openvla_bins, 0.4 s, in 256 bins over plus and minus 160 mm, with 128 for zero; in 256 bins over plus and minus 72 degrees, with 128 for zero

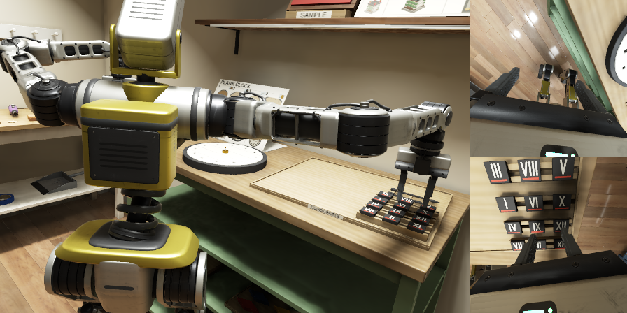R 442 105 834, -8 95 29, 88 20 -42, 47. L -375 -142 1114, -8 95 29, 100 8 2, 110. Base. Camera 388, 8 -95 -29

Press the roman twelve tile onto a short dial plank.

142 137 118 126 144 133 109 128 128 128 128 128 128 255 128 128 128
